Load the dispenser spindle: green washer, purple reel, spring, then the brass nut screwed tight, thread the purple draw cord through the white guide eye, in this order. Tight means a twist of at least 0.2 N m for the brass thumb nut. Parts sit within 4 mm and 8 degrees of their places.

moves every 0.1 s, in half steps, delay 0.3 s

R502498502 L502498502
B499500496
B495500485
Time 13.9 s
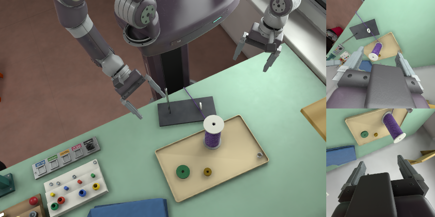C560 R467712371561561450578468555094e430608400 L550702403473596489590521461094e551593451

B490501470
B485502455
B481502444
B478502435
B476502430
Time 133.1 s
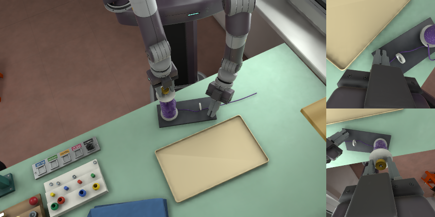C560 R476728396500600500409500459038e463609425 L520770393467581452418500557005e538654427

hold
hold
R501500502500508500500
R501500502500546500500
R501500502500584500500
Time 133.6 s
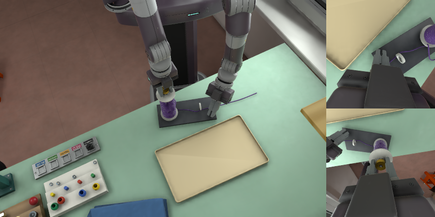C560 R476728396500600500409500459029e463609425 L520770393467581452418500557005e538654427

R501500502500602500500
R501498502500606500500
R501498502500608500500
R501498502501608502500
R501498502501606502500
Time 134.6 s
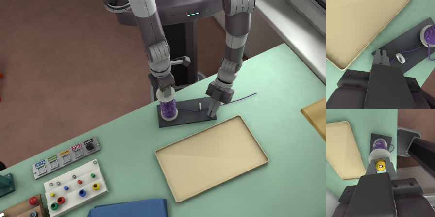C560 R476728396501600500465500594029e463609425 L520770393467581452418500557005e538654427

R502498499501610502500
R502498499500604500500
R501498497500570500500
hold
hold
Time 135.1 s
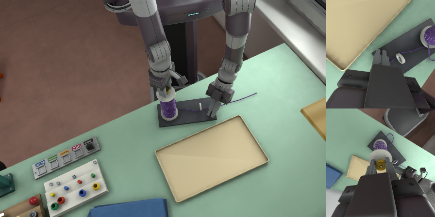C560 R476728397500600500564500577030e463609425 L520770392467581452418500557005e538654427

hold
R499498498498504501517 L500502506
R499498498498504501526 L501494508
L506480511503502497500
R499496503 L514468510501506497500
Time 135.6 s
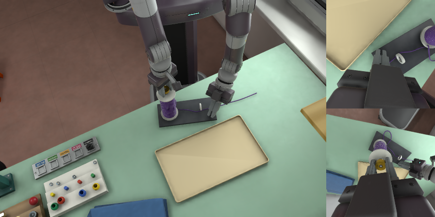C560 R476728397500600501572500570029e463609425 L520770392467581452418500557005e538655427

R499490504 L530470521501514497500
R499480503 L550480529503520497508
R497470497497502499500 L567490536504526494500
R494464489495504497500 L578498543506532494509
R484466478490508495500 L584502548506534494500
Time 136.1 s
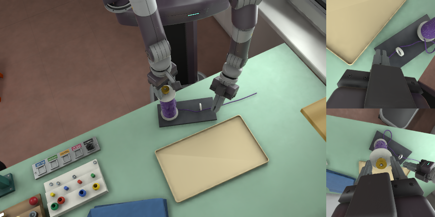C560 R476727396500600500573500568055e463608425 L525765396465583456422501563005e542649428

R475474464483510493500 L582502548506534492500
R468482450476514491500 L576502544506532492500
R462488443473516490500 L565502537506526494500
R460490439471518491500 L548502528505520496500
R460492438470516491500 L530500519503512497500
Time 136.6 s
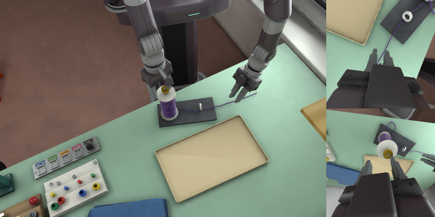C560 R471719388505599487578504562055e456602429 L548764409458587472446501584022e567645430

R458490438470516491500 L514500510501506497500
R457488441468516494500
R458490445471512495500
R462492451475510496500
R471494463480508496500
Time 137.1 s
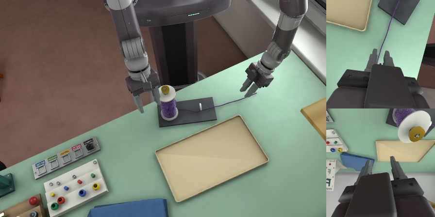C560 R462716373508592463587512548055e450603428 L555765413458588479455500589022e574645432

R482494477487506498500
R490496491 L501498502
hold
R499498503498500501500
hold
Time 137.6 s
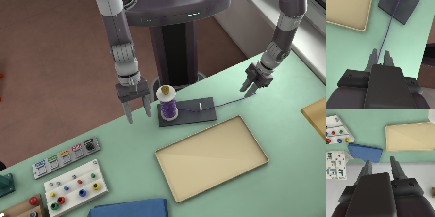C560 R455715362508584447591516539055e446605426 L555765413458588479455500589022e574645431

hold
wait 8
L499506503500504500500
L499514503500506500497
L498522501500510500500
L499528503499510498497
